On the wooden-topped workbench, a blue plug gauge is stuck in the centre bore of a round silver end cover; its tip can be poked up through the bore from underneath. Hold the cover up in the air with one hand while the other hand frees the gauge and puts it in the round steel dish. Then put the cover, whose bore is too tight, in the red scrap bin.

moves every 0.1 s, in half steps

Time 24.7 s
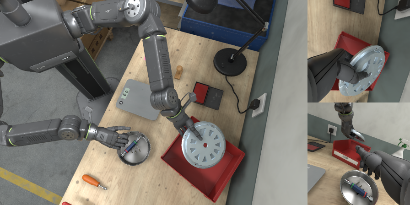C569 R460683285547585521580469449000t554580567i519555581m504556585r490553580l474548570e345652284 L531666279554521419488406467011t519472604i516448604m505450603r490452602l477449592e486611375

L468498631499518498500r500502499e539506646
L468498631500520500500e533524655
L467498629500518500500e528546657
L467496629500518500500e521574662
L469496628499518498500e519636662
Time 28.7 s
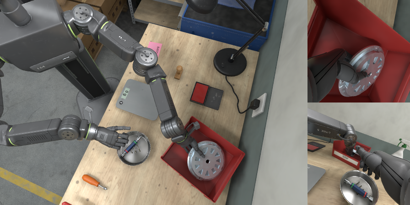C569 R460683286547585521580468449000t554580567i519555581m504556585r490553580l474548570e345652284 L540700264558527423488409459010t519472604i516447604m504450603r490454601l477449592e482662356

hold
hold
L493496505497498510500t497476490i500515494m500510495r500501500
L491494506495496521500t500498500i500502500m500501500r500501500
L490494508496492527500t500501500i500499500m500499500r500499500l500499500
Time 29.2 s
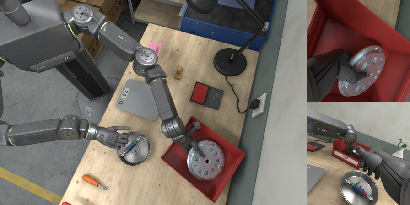C569 R460683286547585521580468449000t554580567i519555581m504556585r490553580l474548570e345652284 L540700265557529423493408460012t518472605i515446604m503450603r490453602l477449592e482661356

L489498511495492530500t500502500i501499500m501498500r500498500l500498500
L489500511495490530500t500502499i500499499m500498499r500498500l500497500
L490500513494490528500t500503499i500499499m500499499r500498500l500497500
L487498511499488524500t498510500i500493500m500493500r500489500l500491500
L486496514503488518500t496514501i501485501m500485501r500482499l499487501
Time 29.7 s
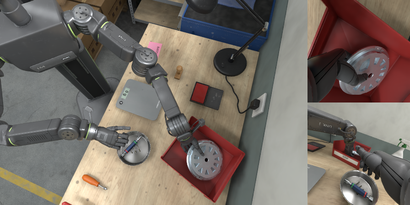C569 R460683286547585521580468449000t554580567i519555581m504556585r490553580l474548570e345652284 L538701266556538426515408464023t518477604i516440604m503443604r489446603l477444592e482660355

L484494513504488516500t496517500i502478500m500480500r500477498l499482500
L484494515506488515500t496517500i502476498m500475499r501479498l500485499
L484496515506488515500t498518500i502475495m500481500r500482499l501483495
L486496514506488515500t498513500i502482495m500491501r500490501
L484498513505488513500m500499501r500496501l501491496
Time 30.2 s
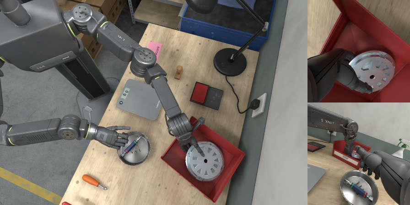C569 R460683286547585521580468449000t554580567i519555581m504556585r490553580l474548570e345652284 L536700269557546432527411463078t513504605i518412604m503413605r490415601l476418589e481658353

L485502512506490510500i501489494m500502500r500500501l500497499
L485502512506490509500i500490495
L485502512506490509500i500491495m500502500
L487500510506490509500
L487498510507490506500i500490495
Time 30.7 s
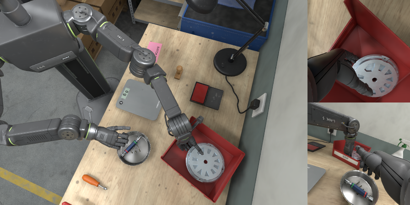C569 R460683286547585521580468449000t554580567i519555581m504556585r490553580l474548570e345653284 L534700271558553438536415462080t512506605i519411604m503414605r490415602l476415587e480657352

L488498509507492506500m500502500
L490496508506492504500i499492496
L490482508507494506500m500499500
L488462509507496506500i499494497m500499500
L484428513503498503500i500499500e513460510
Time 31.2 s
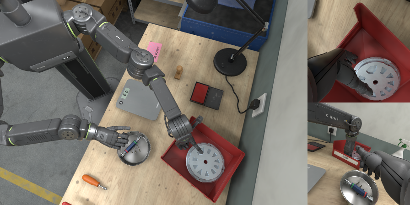C569 R460683286547585521580468449000t554580567i519555581m504556585r490553580l474548570e345652284 L533698272559558444542419460081t512506605i518406602m503416605r490415602l476415588e479654350

L474402521499500498500i500506502e539442545
Re503500501 L463388532493500494500i500508503e556428570
L454386542493500492500i500508503e553420580
L447384547491500493500e543412576
L447382545493500492500e527408567
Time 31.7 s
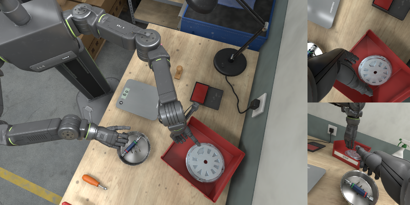C569 R460683286547585521580468449000t554580567i519555581m504556585r490553580l474548570e345653284 L526676277561553442538415463078t512506605i517414605m503415605r490415602l476415588e488640363

L453398540493500494500e515420554
L463422532i500501500e505438535
L478454520e499462520
L489478511499500498500
L495492504
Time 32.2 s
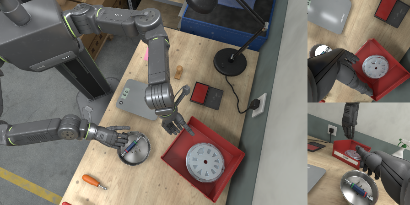C569 R460683286547585521580468449000t554580567i519555581m504556585r490553580l474548570e345653284 L520661283563550440536413466077t512506605i517416606m503415605r490415602l476415588e490628371

hold
L496498501500500500500
hold
hold
hold
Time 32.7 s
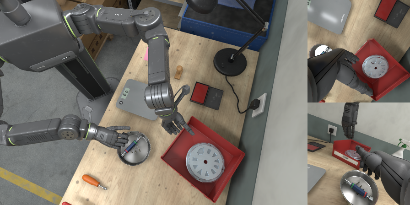C569 R460683286547585521580468449000t554580567i519555581m504556585r490553580l474548570e345653284 L520661283563549440536413466077t512506605i517416606m503415605r490415602l476415588e491628372

hold
hold
hold
hold
hold
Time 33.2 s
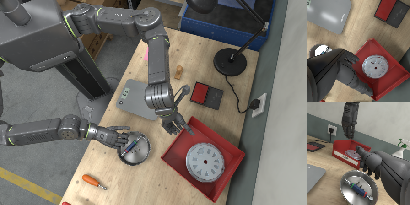C569 R460683286547585521580468449000t554580567i519555581m504556585r490553580l474548570e345653284 L520661283563549440536413466077t512506605i517416606m503415605r490415602l476415588e491628372

done
